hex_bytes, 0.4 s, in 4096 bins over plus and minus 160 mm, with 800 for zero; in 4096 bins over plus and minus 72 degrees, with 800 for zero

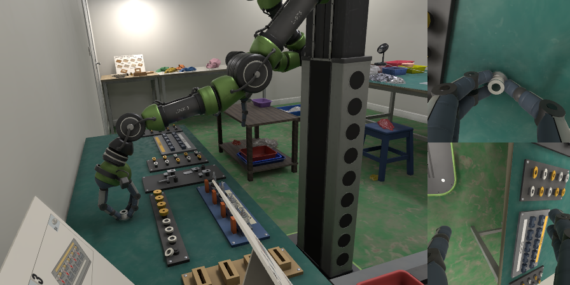R 50 327 1299, -42 88 -22, -78 -47 -41, 126, tips 0 -75 146, 12 74 147, -12 74 147. L -273 435 759, 5 100 3, -84 6 -54, 13, tips 0 14 145, 12 -16 147, -12 -16 147. Base. Camera 450, -2 31 95, 100 6 0

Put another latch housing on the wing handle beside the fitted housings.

80080080080080080000080080080080080080080080080087E69147C7F97F873AFFF80080080080080080080080C7FC800800800
